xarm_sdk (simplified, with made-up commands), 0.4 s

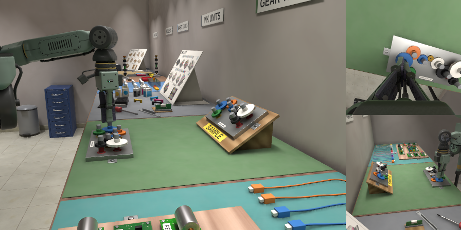R 469 256 887, 1 0 -100, 26 -97 0, 0. Base. Camera 484 -638 1102, 21 95 -23, 98 -21 0
arm.set_servo_cartesian([469.3, 255.6, 886.8, 179.8, -0.3, 14.9])
arm.set_gripper_position(0)
base.move(0.0, 0.0, 0.0)

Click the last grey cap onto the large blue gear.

arm.set_servo_cartesian([470.2, 256.0, 889.3, 179.7, 0.5, 14.8])
arm.set_gripper_position(1)
